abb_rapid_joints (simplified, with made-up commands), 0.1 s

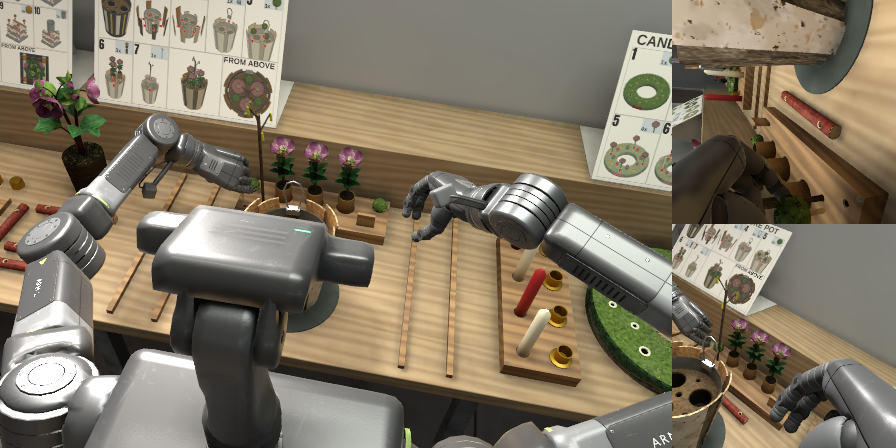R joints 132 64 -111 126 91 -47 57, 417 -142 1176, 5 39 -92, 95 28 17, 26, tips 15 26 124, 24 67 125, 6 67 125, -10 40 66, -22 40 59. L joints 71 32 -59 46 112 -69 -125, 661 223 956, 60 -22 -77, 34 94 0, 17, tips 15 -24 124, 15 -68 126, 7 -44 64, -10 -41 57, -22 -41 52. Torso joints 327. Base. Camera -194 -88 1796, 68 8 -73, 17 -98 6
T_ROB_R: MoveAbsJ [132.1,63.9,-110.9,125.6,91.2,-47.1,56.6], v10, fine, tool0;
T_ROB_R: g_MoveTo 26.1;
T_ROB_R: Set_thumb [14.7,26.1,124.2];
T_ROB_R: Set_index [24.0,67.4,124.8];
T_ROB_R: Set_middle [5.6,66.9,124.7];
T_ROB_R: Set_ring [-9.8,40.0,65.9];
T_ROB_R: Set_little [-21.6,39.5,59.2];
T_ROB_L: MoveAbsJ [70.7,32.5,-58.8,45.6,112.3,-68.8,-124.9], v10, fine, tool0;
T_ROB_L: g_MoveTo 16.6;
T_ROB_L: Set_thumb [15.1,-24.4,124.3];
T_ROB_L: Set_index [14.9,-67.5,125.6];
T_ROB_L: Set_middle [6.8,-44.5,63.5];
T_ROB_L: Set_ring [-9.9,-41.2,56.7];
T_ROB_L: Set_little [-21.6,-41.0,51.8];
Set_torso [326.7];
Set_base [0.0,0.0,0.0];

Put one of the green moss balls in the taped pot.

T_ROB_R: Set_thumb [14.8,25.3,124.0];
T_ROB_R: Set_index [23.9,67.1,124.8];
T_ROB_R: Set_middle [5.6,67.6,124.7];
T_ROB_R: Set_ring [-9.8,39.9,65.9];
T_ROB_R: Set_little [-21.4,39.5,58.9];
T_ROB_L: MoveAbsJ [70.4,33.1,-58.7,47.0,112.4,-68.6,-124.2], v60, fine, tool0;
T_ROB_L: g_MoveTo 1.3;
T_ROB_L: Set_thumb [16.0,-34.0,122.5];
T_ROB_L: Set_index [16.2,-57.8,123.5];
T_ROB_L: Set_middle [6.8,-45.0,62.7];
T_ROB_L: Set_ring [-10.5,-41.7,56.3];
T_ROB_L: Set_little [-21.5,-41.8,51.0];
Set_base [0.1,0.0,0.0];
